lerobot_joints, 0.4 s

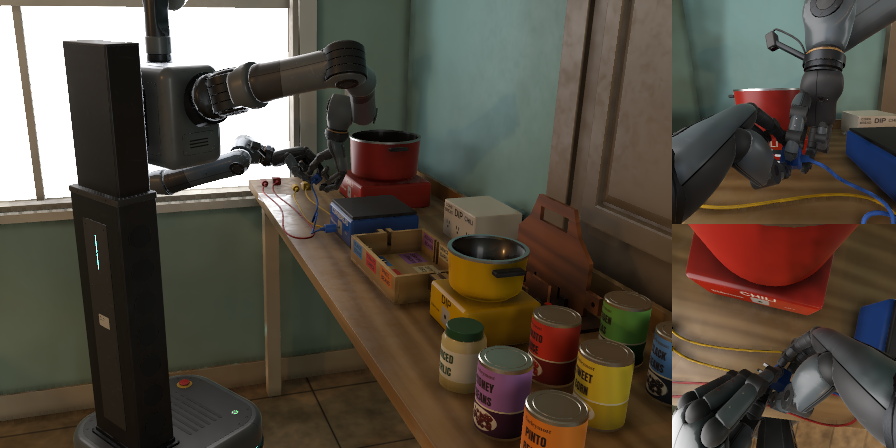R joints 92 91 -109 114 -71 59 -91, 423 -196 101, -33 65 -68, 39 -56 -73, 38, tips 17 20 123, 26 74 124, 6 74 124, -13 40 66. L joints 5 12 -57 116 -12 -35 62, 429 -179 105, 15 -75 -65, -86 23 -46, 7, tips 8 -30 122, 25 -62 125, 6 -45 63, -14 -43 56. Torso joints 633. Base. Camera -988 -1452 574, 73 61 -31, 65 -76 1
{"right_j1.pos": 91.6, "right_j2.pos": 91.3, "right_j3.pos": -109.4, "right_j4.pos": 114.0, "right_j5.pos": -71.2, "right_j6.pos": 58.7, "right_j7.pos": -91.2, "right_grip.pos": 39, "right_thumb_x.pos": 16.7, "right_thumb_y.pos": 19.6, "right_thumb_z.pos": 123.5, "right_index_x.pos": 26.0, "right_index_y.pos": 73.9, "right_index_z.pos": 124.4, "right_middle_x.pos": 5.6, "right_middle_y.pos": 74.0, "right_middle_z.pos": 124.4, "right_ring_x.pos": -13.1, "right_ring_y.pos": 40.3, "right_ring_z.pos": 66.2, "left_j1.pos": 5.2, "left_j2.pos": 12.4, "left_j3.pos": -57.2, "left_j4.pos": 116.4, "left_j5.pos": -11.6, "left_j6.pos": -34.7, "left_j7.pos": 61.6, "left_grip.pos": 7, "left_thumb_x.pos": 8.0, "left_thumb_y.pos": -30.1, "left_thumb_z.pos": 122.2, "left_index_x.pos": 24.9, "left_index_y.pos": -62.3, "left_index_z.pos": 124.5, "left_middle_x.pos": 5.6, "left_middle_y.pos": -44.9, "left_middle_z.pos": 63.2, "left_ring_x.pos": -13.6, "left_ring_y.pos": -43.2, "left_ring_z.pos": 56.2, "t1.pos": 633.2, "forward.pos": 0.0, "left.pos": 0.0, "turn_left.pos": 0.0}

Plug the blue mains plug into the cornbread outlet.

{"right_j1.pos": 91.6, "right_j2.pos": 91.3, "right_j3.pos": -109.4, "right_j4.pos": 114.0, "right_j5.pos": -71.2, "right_j6.pos": 58.7, "right_j7.pos": -91.2, "right_grip.pos": 27, "right_thumb_x.pos": 16.7, "right_thumb_y.pos": 26.1, "right_thumb_z.pos": 123.5, "right_index_x.pos": 25.8, "right_index_y.pos": 68.2, "right_index_z.pos": 124.4, "right_middle_x.pos": 5.6, "right_middle_y.pos": 66.8, "right_middle_z.pos": 124.4, "right_ring_x.pos": -13.2, "right_ring_y.pos": 40.3, "right_ring_z.pos": 66.3, "left_j1.pos": 5.2, "left_j2.pos": 12.4, "left_j3.pos": -57.2, "left_j4.pos": 116.4, "left_j5.pos": -11.7, "left_j6.pos": -34.7, "left_j7.pos": 61.6, "left_grip.pos": 0, "left_thumb_x.pos": 21.6, "left_thumb_y.pos": -66.7, "left_thumb_z.pos": 106.2, "left_index_x.pos": 22.0, "left_index_y.pos": -27.3, "left_index_z.pos": 105.1, "left_middle_x.pos": 5.6, "left_middle_y.pos": -44.9, "left_middle_z.pos": 63.1, "left_ring_x.pos": -13.5, "left_ring_y.pos": -43.3, "left_ring_z.pos": 56.1, "t1.pos": 633.2, "forward.pos": 0.0, "left.pos": 0.0, "turn_left.pos": 0.0}
